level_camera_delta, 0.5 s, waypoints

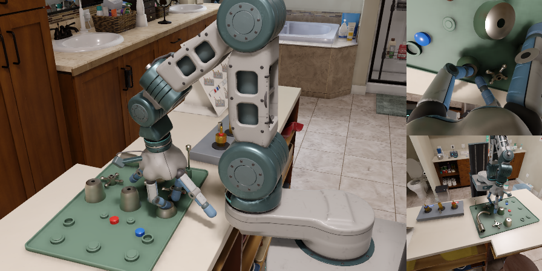R -81 556 813, 11 98 14, 59 -18 79, 12, tips 0 -16 158, 124 0 138, 0 15 158, -124 0 138. Base. Camera 589, 0 43 90, 100 1 0

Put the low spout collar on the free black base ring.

R500502500500500500489t500506500i500500499m500495500r501500501 B500500500
